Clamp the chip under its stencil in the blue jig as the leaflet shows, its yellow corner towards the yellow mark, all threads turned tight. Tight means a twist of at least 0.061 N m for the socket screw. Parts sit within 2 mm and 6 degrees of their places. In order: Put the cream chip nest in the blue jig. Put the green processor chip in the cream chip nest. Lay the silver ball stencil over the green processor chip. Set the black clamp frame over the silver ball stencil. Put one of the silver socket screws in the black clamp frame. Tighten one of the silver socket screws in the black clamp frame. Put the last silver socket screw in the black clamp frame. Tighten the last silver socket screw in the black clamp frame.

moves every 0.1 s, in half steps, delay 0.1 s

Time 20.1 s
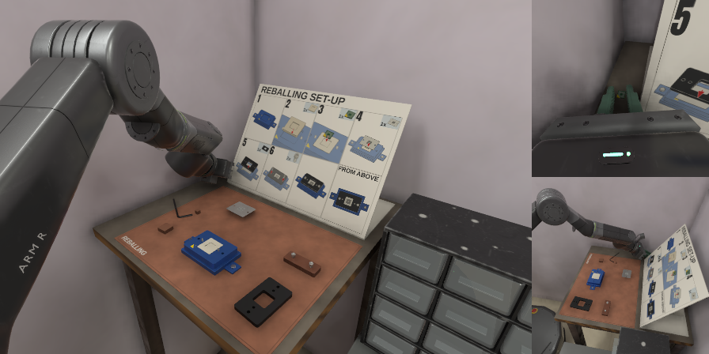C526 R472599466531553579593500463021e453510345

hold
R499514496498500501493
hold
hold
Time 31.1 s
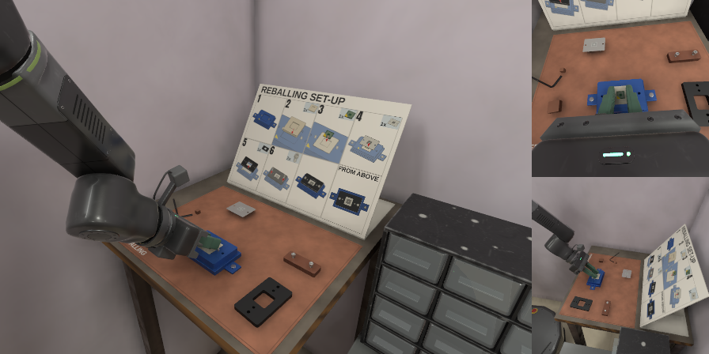C526 R475593374549566558576500436020e442466307

R500494500
hold
hold
R501498497
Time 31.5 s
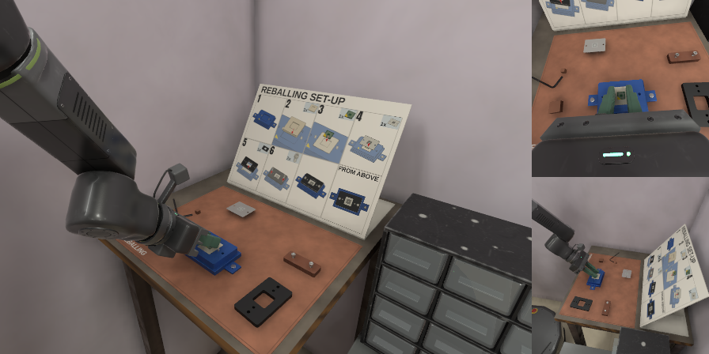C526 R474592374548566557577500436020e442466306

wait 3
R500488500
R503476508502500499540
R514476539504500499540
R524482573503502498540
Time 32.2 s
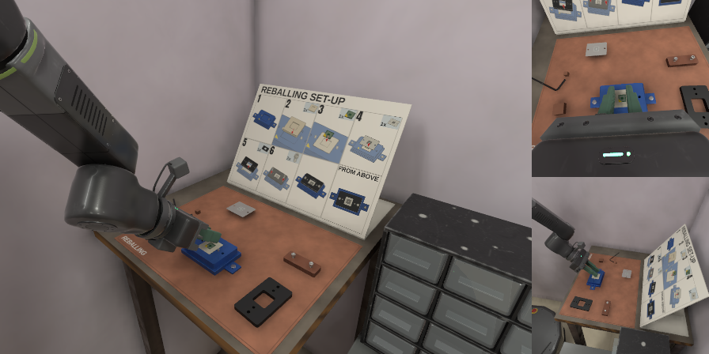C526 R475589376549565558577500436021e442465304

R529492591503502498540
R531496597505502497520
R532498599505500497500
R530498595505500497500
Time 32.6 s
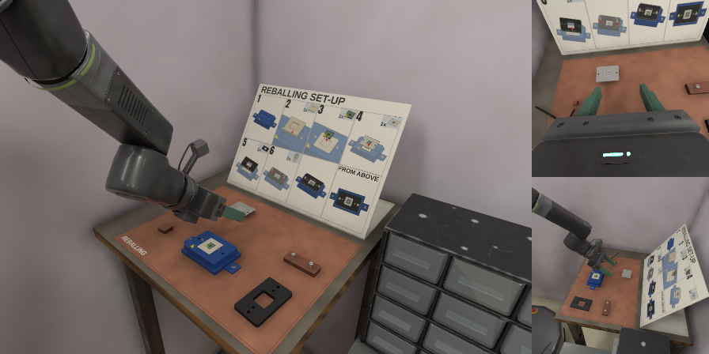C526 R482588397551563559575500434073e446470311

R525508577
R516518557503500498500
R508522531
R503518508
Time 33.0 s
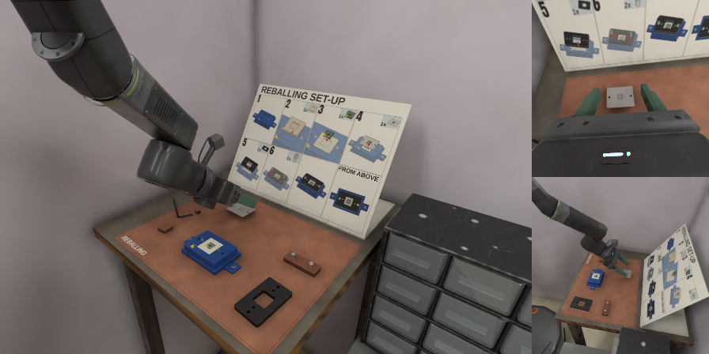C526 R487591413553561560575500434073e450478321

R499508498
R499502498
hold
hold
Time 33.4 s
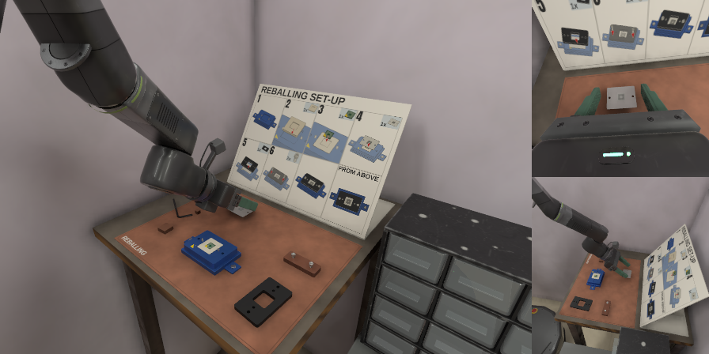C526 R487593413552560560575500434073e450480324

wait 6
R501498497500500500495
R499500498
R499504498
R498508497502502499500
R499510496
R499510498500500500500
